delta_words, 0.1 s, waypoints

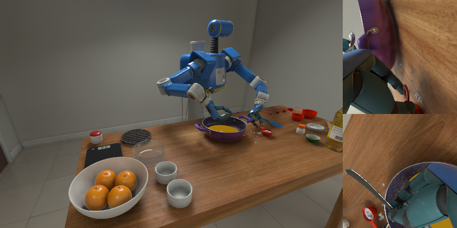R 308 352 891, 97 14 20, -5 91 -41, 0, tips 15 41 124, 20 53 125, 4 53 125. L 537 479 1001, 14 62 -77, 98 3 21, 8, tips 15 -30 124, 15 -61 125, 6 -45 66. Base. Camera 515, -1 37 93, 100 2 0

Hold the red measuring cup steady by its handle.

R left 1 up 1 away 5 tipnear 14 tipright 4t502525488i499482491m501490495 L right 0 close 8t501495499i501505498m500500500 B500500500
